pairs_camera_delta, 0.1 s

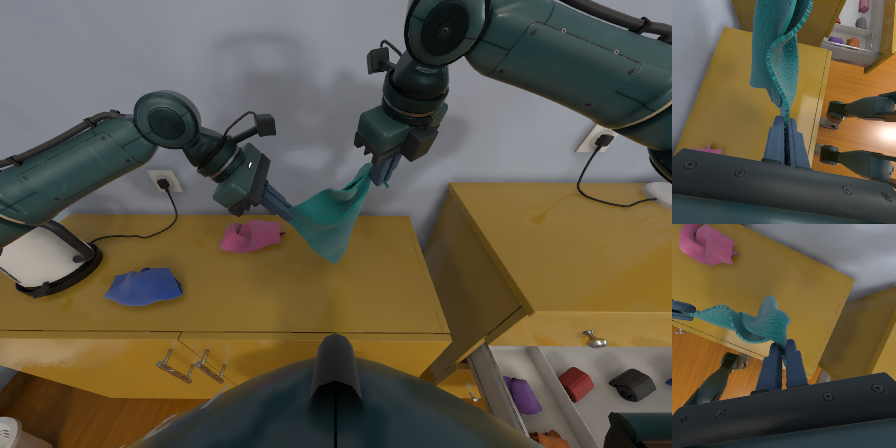R 76 -81 373, -8 47 88, 81 -48 33, 7. L -90 -22 415, 56 52 64, 4 76 -65, 3. Base. Head 0 43. Camera 797, 0 -73 -68

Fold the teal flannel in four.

R: position x=+6 y=+8 z=+6 rotation rx=-0.6 ry=-1.9 rz=-4.5 grip=+1 | L: position x=-2 y=-6 z=-4 rotation rx=+2.1 ry=-6.7 rz=+5.3 grip=-2 | base forward=+0 left=+0 turn_left=+0.0 | head pan=+0.1 tilt=+0.0
